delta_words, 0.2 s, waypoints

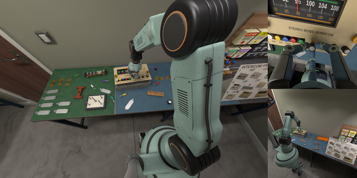R 3 566 448, -5 100 -3, 98 5 -20, 16, tips 0 -17 146, 14 8 145, -13 8 145. Base. Head -5 60. Camera 713, 0 87 50, 100 0 0

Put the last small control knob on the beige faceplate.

R down 10 tipaway 0 close 15t500512494i485491491m515491491 E499499
